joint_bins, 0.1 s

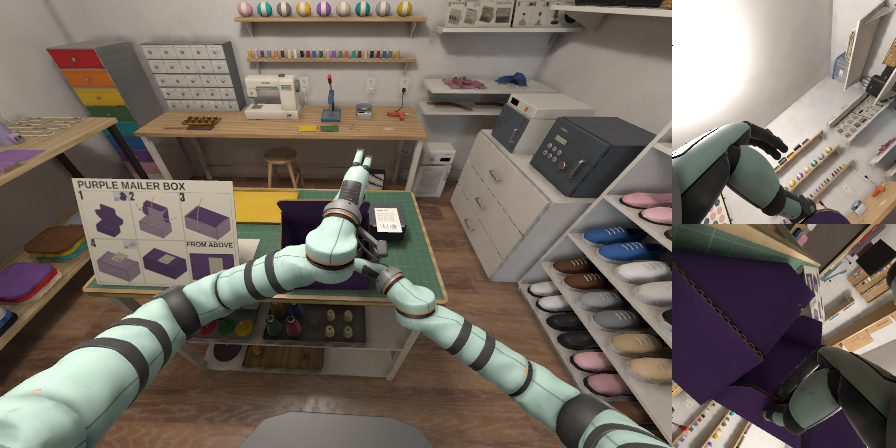R joints 24 31 -46 107 -30 -22 -12, 515 -42 141, 100 1 0, -1 100 2, 0, tips 13 20 104, 16 29 99, 4 30 100. L joints 51 21 -51 114 -14 -80 91, 527 -32 331, 89 -20 -41, -41 9 -91, 60, tips 13 -3 105, 17 -75 105, 3 -76 105. Torso joints 327. Base. Head 3 41. Camera 103 3 601, 72 4 -69, 5 -100 0

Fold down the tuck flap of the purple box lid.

128 128 128 128 128 128 128 0 128 128 128 128 128 128 128 128 128 125 128 126 131 125 127 128 190 128 128 128 128 128 128 128 128 128 128 128 128 128 128 128
